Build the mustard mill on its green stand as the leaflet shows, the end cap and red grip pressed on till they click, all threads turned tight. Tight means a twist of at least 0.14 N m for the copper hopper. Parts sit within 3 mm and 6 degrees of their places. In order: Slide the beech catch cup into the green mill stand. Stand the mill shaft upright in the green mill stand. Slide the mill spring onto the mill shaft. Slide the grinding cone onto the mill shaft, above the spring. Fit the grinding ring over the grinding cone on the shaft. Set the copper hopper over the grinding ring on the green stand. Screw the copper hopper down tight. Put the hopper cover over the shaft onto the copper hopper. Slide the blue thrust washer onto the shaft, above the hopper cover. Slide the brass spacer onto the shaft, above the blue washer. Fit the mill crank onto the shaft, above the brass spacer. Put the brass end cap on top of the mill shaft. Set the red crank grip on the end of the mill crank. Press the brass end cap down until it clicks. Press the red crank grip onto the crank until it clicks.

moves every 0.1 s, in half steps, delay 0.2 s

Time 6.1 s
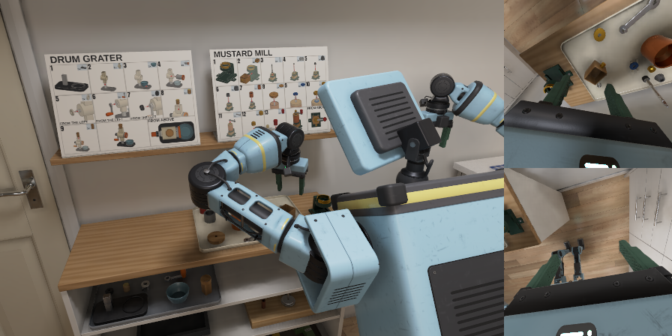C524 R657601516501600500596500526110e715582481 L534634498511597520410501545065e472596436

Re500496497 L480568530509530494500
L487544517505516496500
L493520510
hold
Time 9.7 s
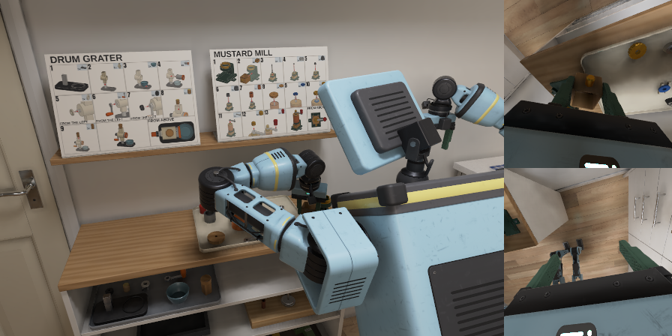C524 R659603517501600500596499526110e717583480 L553651491506597522403500525049e477601445

L589528495516446499500
L568526509520456500500
L542518514519470502500
L518508509512484501500
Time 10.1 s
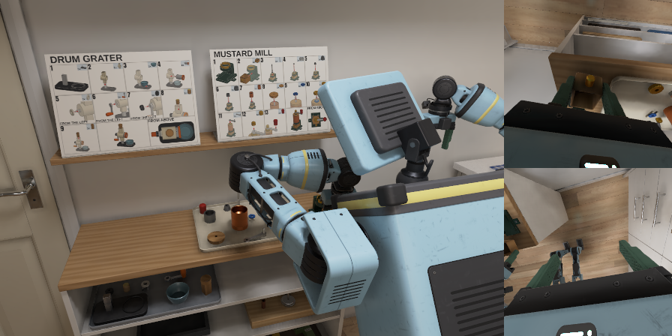C524 R659603517501600500596499526110e717583480 L573656486495596527401499484049e497596461

hold
L500500500501500498500
hold
hold
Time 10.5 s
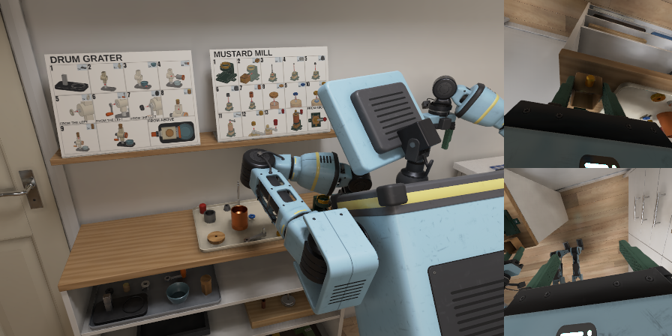C524 R659603517501600500596499526110e717583480 L577658488491594533403500474049e505596466

hold
L496510512
L492520524
L490520533
L490514540e496506499
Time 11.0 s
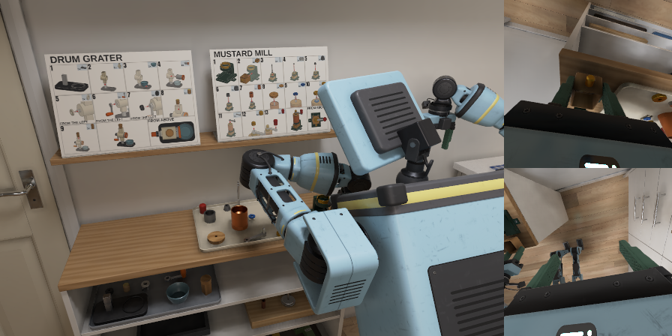C524 R659603517501600500596499526110e717583480 L577659489491594533403500474049e505597466

L488506546
L488500551
L491500551
L491500548
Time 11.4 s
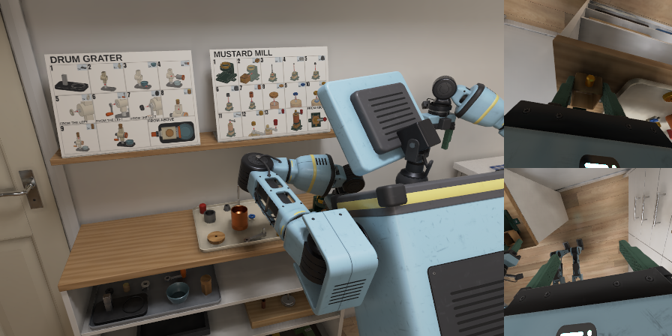C524 R659603517501600500596499526110e717583480 L574662497491594532404500473049e504599466

L494498538
L497498528
L499500522
L500500520
